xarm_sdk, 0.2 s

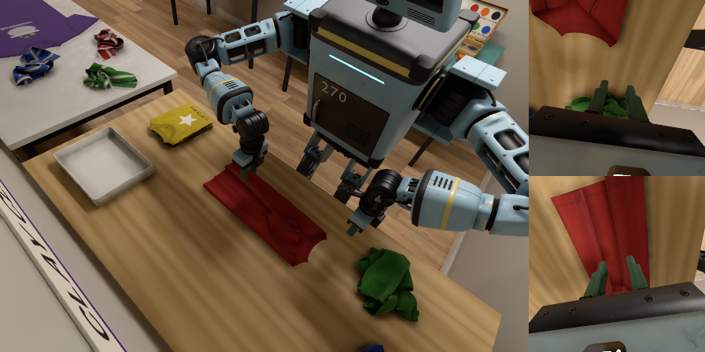R 382 -125 110, -1 0 -100, -100 -1 1, 33. L 299 241 112, -1 -1 -100, -100 -1 1, 30. Base. Camera 831 268 844, -51 -37 -78, -68 73 10
right.set_servo_cartesian([381.6, -125.5, 110.0, 179.7, 0.1, -89.2])
right.set_gripper_position(255)
left.set_servo_cartesian([299.0, 240.7, 112.5, 179.6, -0.5, -89.7])
left.set_gripper_position(235)
base.move(0.0, 0.0, 0.0)

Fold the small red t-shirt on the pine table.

right.set_servo_cartesian([377.7, -108.1, 108.0, 180.3, 1.1, -95.7])
left.set_servo_cartesian([311.1, 236.4, 111.5, 179.2, -0.8, -96.2])
left.set_gripper_position(258)
base.move(0.0, 0.1, 0.0)
